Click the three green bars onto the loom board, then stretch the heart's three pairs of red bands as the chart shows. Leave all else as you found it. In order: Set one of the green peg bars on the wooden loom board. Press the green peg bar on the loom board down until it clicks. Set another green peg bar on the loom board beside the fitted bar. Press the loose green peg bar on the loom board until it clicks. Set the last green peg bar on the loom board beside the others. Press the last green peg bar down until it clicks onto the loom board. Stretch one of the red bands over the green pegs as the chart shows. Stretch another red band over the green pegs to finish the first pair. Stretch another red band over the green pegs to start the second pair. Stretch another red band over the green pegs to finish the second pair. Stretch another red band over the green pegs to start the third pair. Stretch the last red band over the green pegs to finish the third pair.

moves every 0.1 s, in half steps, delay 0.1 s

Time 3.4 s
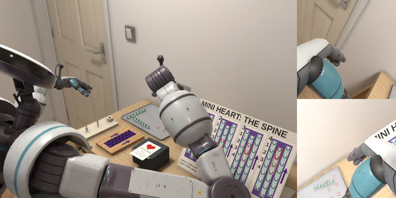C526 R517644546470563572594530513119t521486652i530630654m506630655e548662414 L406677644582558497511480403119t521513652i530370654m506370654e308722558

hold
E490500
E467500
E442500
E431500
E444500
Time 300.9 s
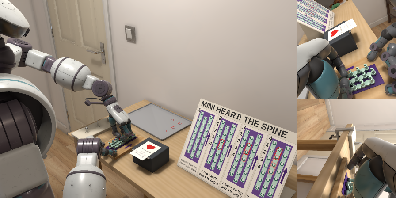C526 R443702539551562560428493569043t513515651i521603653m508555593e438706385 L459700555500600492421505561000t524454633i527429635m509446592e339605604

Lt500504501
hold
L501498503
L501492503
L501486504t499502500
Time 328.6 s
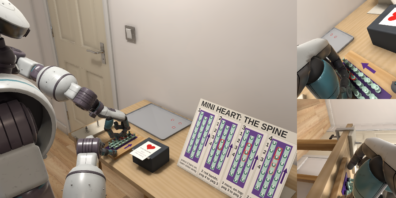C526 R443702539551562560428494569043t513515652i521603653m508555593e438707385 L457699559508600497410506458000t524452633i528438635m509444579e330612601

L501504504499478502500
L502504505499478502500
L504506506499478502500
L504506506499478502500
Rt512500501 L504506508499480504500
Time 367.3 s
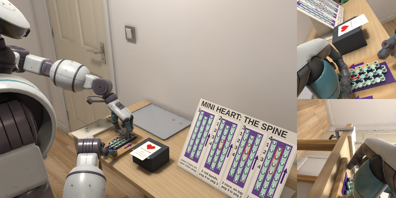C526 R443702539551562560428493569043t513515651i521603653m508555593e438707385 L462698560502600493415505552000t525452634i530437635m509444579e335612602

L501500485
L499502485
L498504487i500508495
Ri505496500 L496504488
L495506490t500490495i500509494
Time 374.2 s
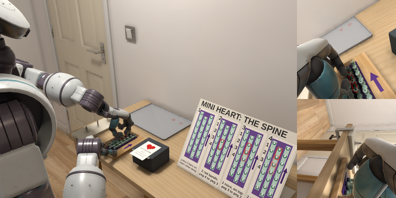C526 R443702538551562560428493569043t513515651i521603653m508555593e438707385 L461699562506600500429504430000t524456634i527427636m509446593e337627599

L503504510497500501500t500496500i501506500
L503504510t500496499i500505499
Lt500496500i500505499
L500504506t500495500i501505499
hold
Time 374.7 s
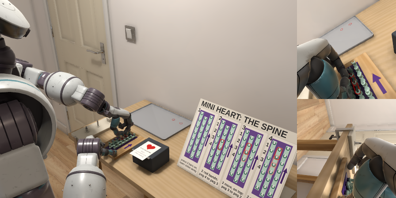C526 R443702538551562560427493569043t513515651i521603653m508555593e438707385 L462699564506600498429503430000t524451634i528434636m509446593e337626599

Lt500494499
Lt501492495i501508495m500500499
L501504503t502486491i503514490m500500496
Lt503481487i504519486
Lt503481488i504518487m500500496
L501502503500504500500m500500496
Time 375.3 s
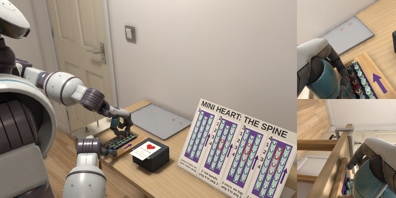C526 R443702538551562560427493569043t513515651i521603653m508555593e438707385 L461699564506600498429503430000t524449634i528435636m509446589e336626599

Rt512501501i506496500 L501502504503516497500i504518488m500500496
L499502508504530495500m500500496
L499502510501536496500m500500496e467466503
L501502511499536497500m500500496e471464505
L501504509498530499500m500500496
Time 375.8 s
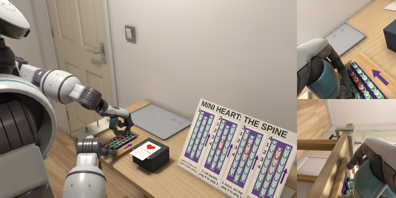C526 R443702539551562560428493569043t513515651i521603653m508555593e438707385 L461699565508600499415506447000t524449634i528435636m509446583e331622599

L501502509498524499500m500499497
L500502506498522499500
L500502506499522497500m500499499
L502502507498526499500m500499499
L502502507500532500500
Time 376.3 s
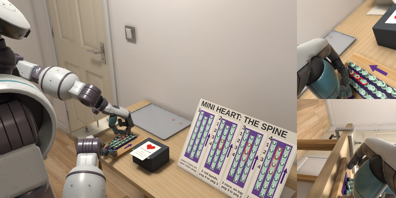C526 R443702539551562560428493569043t513515651i521603653m508555593e437707385 L461699566508600497405506469000t524449634i528435636m509445579e327617599

L504502508498530499500
Ri505495501 L502502505498524499500
Rt512500501 L502502505498520499500
L502500505498522499500
L502502505500528500500
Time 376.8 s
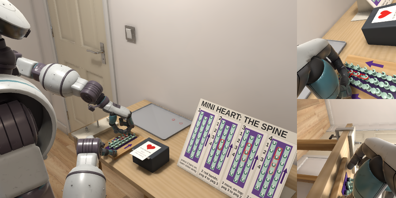C526 R443702539551562560428493569043t513515651i521603653m508555593e437707385 L461699566507600496400506493000t524449634i528435636m509444578e326614600

L505504504500532500500e513482506
L505502504498528499500
L504500506498522499500
L503504503497520501500
L503502503497522501500
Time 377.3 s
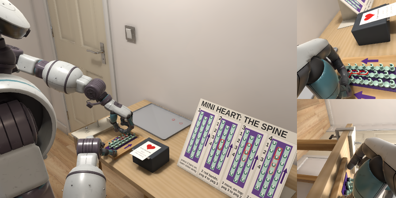C526 R443702539551562560428493569043t513515651i521603653m508555593e438707385 L462699567505600494402506518000t524449634i528435636m509444578e328610601

L505502504500522500500
L503502503500520500500
L502502501498520499500
L503502503498520499500
L503504503499526502500
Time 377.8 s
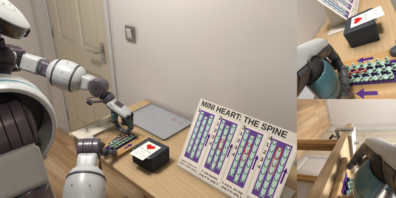C526 R443702539551562560428493569043t513515651i521603653m508555593e438707385 L462699567504600493407507537000t524449634i528435636m509444578e331610602

L503504503499530502500
L504502501500522500500
hold
hold
hold
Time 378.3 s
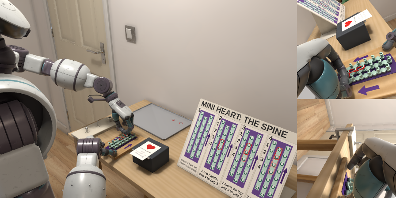C526 R443702539551562560428493569043t513515651i521603653m508555593e438707385 L462699567503600493415506553000t524449634i528435636m509444578e334611602

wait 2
L499502502499500502500
L498502499499498504500
L498502493e501492503
L498502487
L501502485
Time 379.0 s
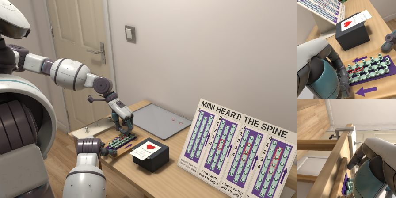C526 R443702539551562560428493569043t513515651i521603653m508555593e438707385 L462699565501600492415505552000t524449634i528435636m509444578e335611602

L501500485
L501498484
L501498484
L503498486
L503498486
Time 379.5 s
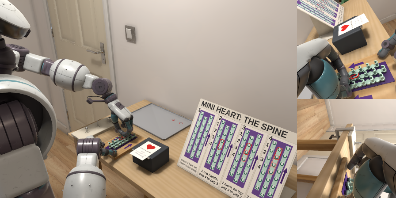C526 R443702539551562560428493569043t513515651i521603653m508555593e438707385 L462698560501600493415505552000t524449634i528435636m509444578e335610603

L501500485
L499502485497500501500
L498504487490502505500
Rt512501502 L499504491484502509500
L499506496483500511500
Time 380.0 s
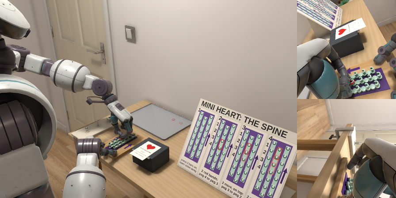C526 R443702539551562560428493569043t513515651i521603653m508555593e438707385 L461698556499599488415505552000t524449634i528435636m509444578e336611603

L499508496485500512500
Rt512500501 L501510498489502509500
L502508501494502506500
hold
hold
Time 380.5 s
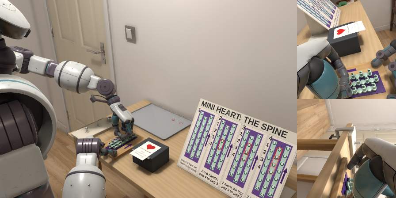C526 R443702539551562560428493569043t513515652i521603653m508555593e437707385 L461700555491597479415503552000t524449634i528435636m509444578e339613603

hold
Rt511500501 L499504502
L499506502501498498500
Ri504496501 L497506503
Rt511499501 L496504505
Rt511499500
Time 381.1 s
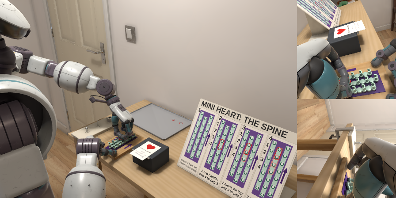C526 R443702538551562560428493569043t513516652i521603653m508555593e437707385 L460700555492597479414504552000t524449634i528435636m509444578e339613603

hold
Ri505496500
L499504502
hold
L496504505
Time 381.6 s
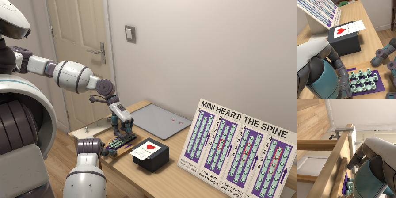C526 R443702539551562560428493569043t513515651i521603653m508555593e438707385 L460700555492597479414504552000t524449634i528435636m509444578e338613603

L496504507
L494504506505500498500
L494502504511498493500
L490502505517492489500
L488502504519484488500e463478496
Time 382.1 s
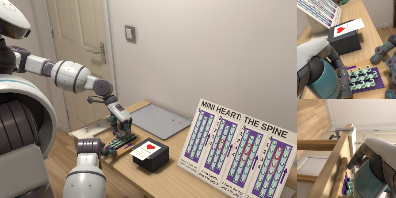C526 R443702539551562560428493569043t513515651i521603653m508555593e438707385 L459700556495599484414504551000t524449634i528435636m509444578e336612602

Rt512500501i506496501 L489502509514478490500
Rt512500502 L490502511508474494500
L492504510503468499500
L495504509500468500500
L497502508500478500500
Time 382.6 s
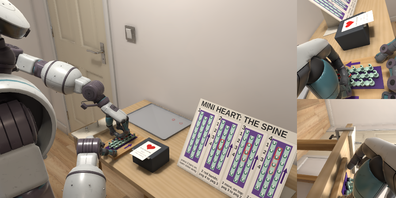C526 R443702539551562560428493569043t513516651i521603653m508555593e438707385 L457699558503600493404505529000t524448634i528435636m509444578e328609601

Ri505495501
hold
hold
L499504504500486500500
L498504506502470501500
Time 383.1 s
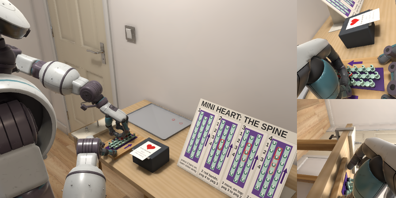C526 R443702539551562560428493569043t513515652i521603653m508555593e437707385 L457699559504600494402505521000t524448634i528435636m509444578e326609601

L498504506502464501500
L500504506500464500500
L502504507500462500500
L502504505500462500500
L502504505502464501500
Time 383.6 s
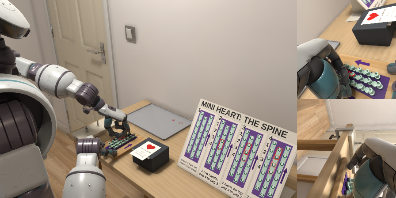C526 R443702539551562560428493569043t513515652i521603653m508555593e437707385 L457699560506600495401505488000t524448634i528435636m509444578e324612599

L501504504502464501500e513516500
L501504504502462501500
Rt512499501 L503504503502462501500
Rt512499500 L503504503500462500500
L503504503500462500500
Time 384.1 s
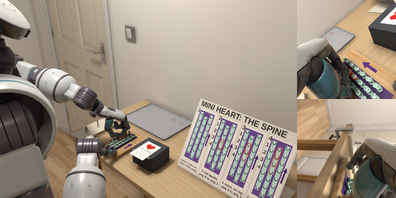C526 R443702539551562560428493569043t513515652i521603653m508555593e437707385 L457699560507600498411505455000t524448634i528435636m509444578e327617599

L503504503502464501500
L502504501501466503500
L502504501501478503500
hold
Ri505496500
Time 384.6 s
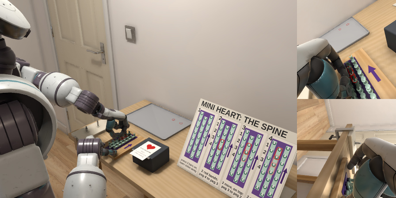C526 R443702539550562560427493568043t513515651i521603653m508555593e438707385 L457699560508600500427505432000t524448634i528435636m509444578e333624599

hold
L501504503500502500500
Rt512500502 L501504503500514500500
Ri505496501 L501504503500526500500
L499504502500532500500e476470502
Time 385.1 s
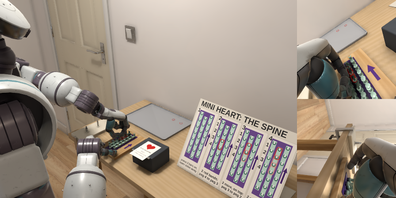C526 R443702539551562560428493569043t513515651i521603653m508555593e438707385 L457699560507600500422505438000t524448634i528435636m509444578e333624599

Rt512500501 L499502502498532499500
L499502502498534499500
L499500502498538499500
L500500500499540497500
L503500499499540497500
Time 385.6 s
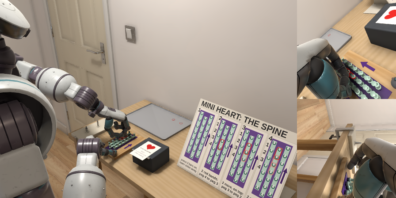C526 R443702539551562560428493569043t513515651i521603653m508555593e438707385 L457699559506600498406505467000t524448634i528435636m509444578e327617599

L503500499498538499500
Ri505496501 L504498499498536499500
L504498499498534499500
L504498499498534499500
L506500500498534499500e510480508
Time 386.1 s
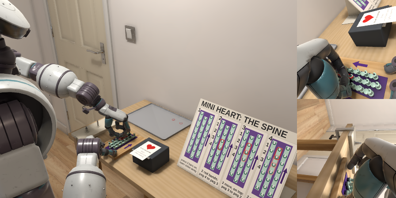C526 R443702539551562560428493569043t513515651i521603653m508555593e438707385 L457699558505600496400505501000t524448634i528435636m509444578e325612600

L507500498498532499500
L508500496498532499500
L507500498497532501500
L509500499497532501500
L510502497498532499500
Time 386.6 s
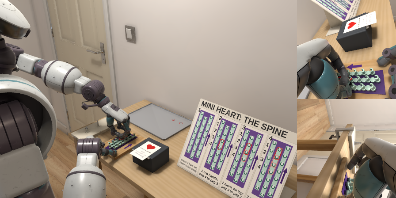C526 R443702539551562560428493569043t513515651i521603653m508555593e438707385 L459698557504600494405505531000t524448634i528435636m509444578e329609601

L508502496498532499500
L507500498500528500500
L510502497499518502500
L509506492e518498504
L504508495
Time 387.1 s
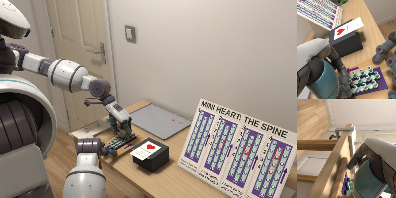C526 R443702539551562560428493569043t513515651i521603653m508555593e438707385 L461698555502600493415505552000t524448634i528435636m509444578e335610603

L501506496
L499508497
L500508500
hold
hold
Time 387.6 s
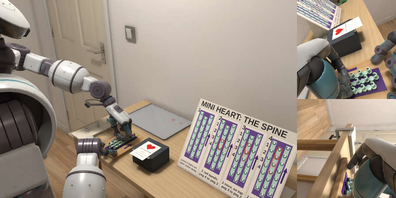C526 R443702539551562560428493569043t513515651i521603653m508555593e438707385 L461699554502600493415505552000t524448634i528435636m509444578e336609603

L497504503
L494502506
L491502508498500499500
L492504510
L494502511500502500500
L494502511500506500500
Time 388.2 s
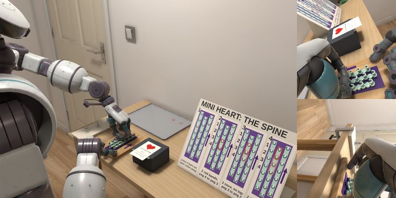C526 R443702539551562560428493569043t513515651i521603653m508555593e438707385 L459699555502600492415506552000t524448634i528435636m509444578e334609602

L494502511500514500500
L496502511500522500500
L500502513500530500500
L500504513500536500500
L502502513500536500500
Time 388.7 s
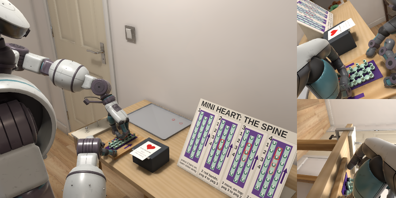C526 R443702539551562560428493569043t513515651i521603653m508555593e438707385 L458699558501600493425506566000t524448634i528435636m509444578e335610603

L504502514499536502500e536506506
L505502510497538501500e540506505
L508502507498534499500
L507502504499520502500
hold
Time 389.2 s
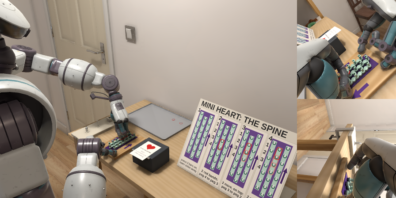C526 R443702539551562560428493569043t513515651i521603653m508555593e438707385 L458699560499600492451507587000t524448634i528435636m509444578e344612603

Ri505496500
L499502504500500500500
hold
Rt513500501
hold
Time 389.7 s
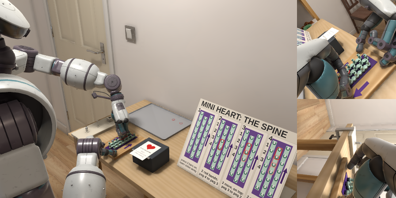C526 R443702539551562560428493569043t513515651i521603653m508555593e438707385 L458699560498600492454506588000t524448634i528435636m509444578e345613604

L501504503500504500500
L503506503502508501500
Ri505495501
hold
hold
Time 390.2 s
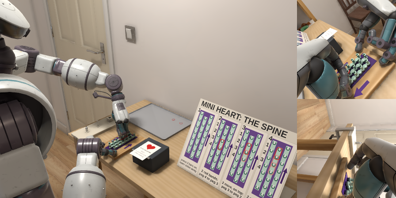C526 R443702539551562560428493569043t513515651i521603653m508555593e438707385 L459700560498600493457505590000t524448634i528435636m509444578e347613604

Ri505495501 L502504505497516501500
L506502508497532501500
L510502508500536500500
L510502508500536500500e548502502
L509502505500538500500
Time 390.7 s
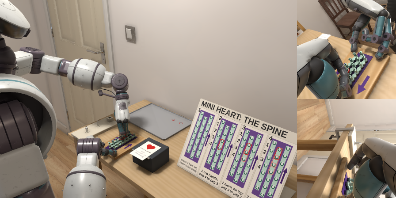C526 R443702539551562560428493569043t513515651i521603653m508555593e438707385 L460699561496600493478506597000t524448634i528435636m509444578e353615604

L509502505500538500500t503483490i504517489
L507504504501536503500
L508502503501532503500
L506502502499520502500t503482489i504518488
L505502504500508500500
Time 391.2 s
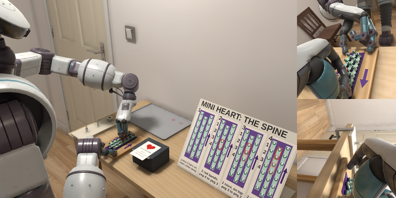C526 R443702539551562560428493569043t513515651i521603653m508555593e438707385 L461699561494600495510506599000t524448634i528435636m509444578e365616603

hold
L501502503
hold
hold
L503504503500512500500
L504504501500524500500e530496500
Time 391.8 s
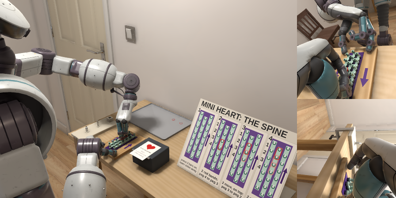C526 R443702539551562560428493569043t513515651i521603653m508555593e438707385 L461699562494600495513506599000t524448634i528435636m509444578e367617603

L504504501500518500500t502488492i503512492m500501503
Lt501499497i501501497m500502509
L501502503t500507499i499493499m500499510
Lt500508500i499491500m499500511
Lt500509501i499492501
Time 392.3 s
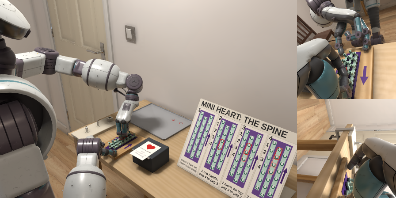C526 R443702539551562560428493569043t513515651i521603653m508555593e438707385 L462699561494600496523505597000t524452632i527431635m509445587e371616603

Lt500504501i499495501
Lt500501500m500500501
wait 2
Ri505496501 Li500500499
Li500501499
hold
Li500502500
hold
Li500502500
Ri505496500
hold
L501502504i500501500
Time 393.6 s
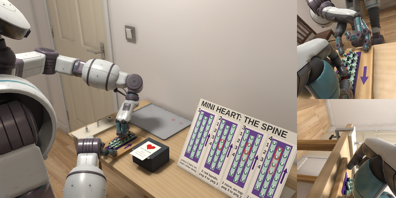C526 R443702539551562560427493568043t513515651i521603653m508555593e438707385 L462699561494600496523505597001t524457633i527426635m508445593e371616603

hold
hold
hold
L504502501
L509502499502502501500
L511502498
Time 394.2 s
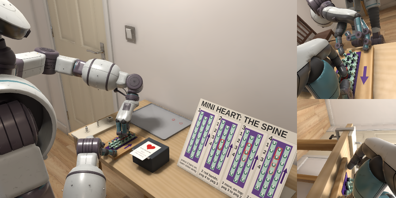C526 R443702539551562560428493569043t513515651i521603653m508555593e438707385 L462699562494600496523505597001t524457633i527427635m508445593e371616603

L511502498
L509502499
Ri505495501 L505502498
L505502498
hold
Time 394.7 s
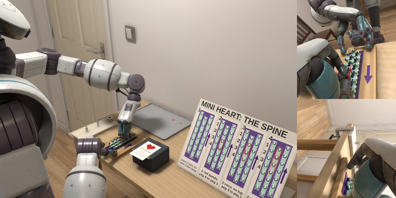C526 R443702539551562560428493569043t513515651i521603653m508555593e438707385 L464699560494600497524504597001t524457633i527427635m508445593e373617602

hold
hold
hold
L501500503498500499500
L501496503497496501500
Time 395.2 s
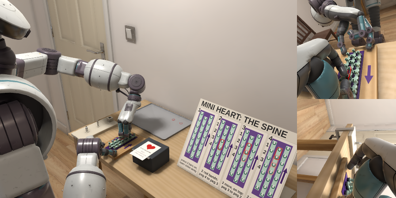C526 R443702539551562560428493569043t513515651i521603653m508555593e438707385 L464699560494600497524504597001t524457633i527427635m508445593e374617602

L499494504497488501500
L499496504498478499500
L497496503500472500500
L497496503500472500500
L498498506498470499500e463490504
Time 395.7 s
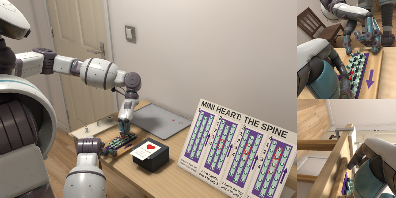C526 R443702539551562560428493569043t513515651i521603653m508555593e438707385 L464697560494600495506505600001t524457633i527427635m508445593e368616603

L498500506498466499500
L498500506500466500500
L496500505500466500500
Ri505496501 L496498505498464499500
L496500507498464499500
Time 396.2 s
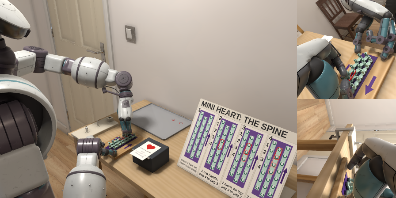C526 R443702539551562560428493569043t513515651i521603653m508555593e438707385 L463696561496600494475505597001t524457633i527427635m508445593e358614604

L496502507500464500500
L495502509500464500500e456484500
Rt513501502 L496502511499462497500
L496500511499462497500
L495502509500462500500
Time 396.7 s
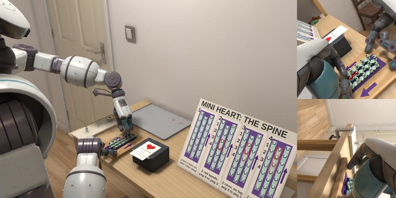C526 R443702538551562560428493569043t513516652i521603653m508555593e438707385 L462696562499600492443505582000t524457633i527427635m508445593e345611604

L495500509500462500500
L495500509498464499500
Rt513500501 L496502511500466500500
Rt512499500 L498502512500466500500
L499500510501468498500
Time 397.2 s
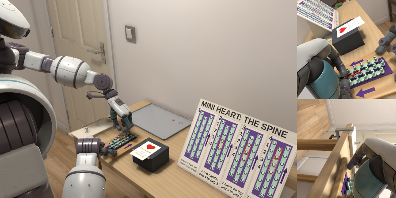C526 R443702538551562560428493569043t513516652i521603653m508555593e437707385 L460696564501600492418505557000t524457633i527427635m508445593e335608603

L500500506501482498500e484486499
L501502504500494500500
hold
hold
L510504482508504507500t500502500i500498500
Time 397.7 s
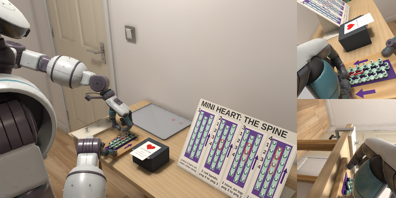C526 R443702539551562560427493568043t513515651i521603653m508555593e438707385 L460695565502600493412506547000t524457633i527427635m508445593e332606602

Ri505496500 L522504465516508516500t500505500i499494500
Rt511500501 L529504459518508521500t500508500i499491500
L527506465517508519500t500510502i499490500
Rt511500501 L515504480511506510500t500507501i499494500
Lt500504500
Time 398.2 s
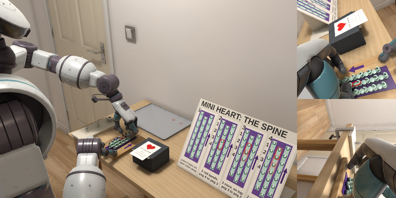C526 R443702539551562560428493569043t513515651i521604653m508555593e438707385 L465696557489599506416488552015t524466634i526417635m508445593e345607604

L501500503t500501499
hold
Ri505496501
hold
hold
